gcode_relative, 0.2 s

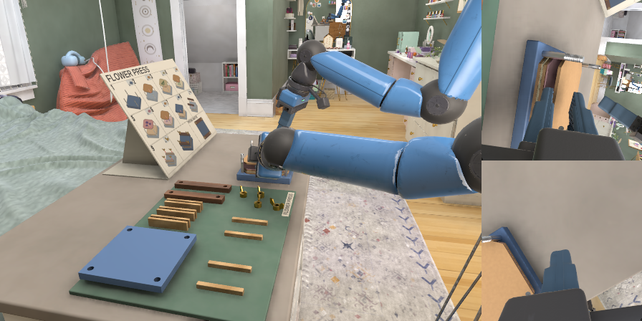R 530 -387 83, 34 -12 -93, -35 -94 0, 0. L 551 -196 57, 34 -83 -44, 0 -47 88, 21. Base. Camera 393 585 362, 24 -90 -36, -97 -25 -2

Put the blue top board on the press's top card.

T1 G91 G1 X0.0 Y0.0 Z0.0 A0.0 B0.0 C0.0 S0.4
T2 G91 G1 X0.0 Y10.7 Z-0.9 A0.0 B0.0 C0.0 S21.4
